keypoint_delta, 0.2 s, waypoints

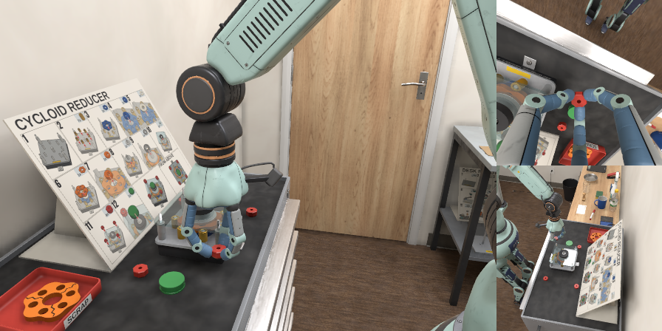R -47 349 517, 1 100 0, -33 0 -94, 18, tips 0 -17 145, 14 8 145, -15 9 146. Base. Camera 1380, 0 37 93, 100 0 0

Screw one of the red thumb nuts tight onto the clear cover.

R495450540478500487522500513t500523487i472485479m529482478 B500500500
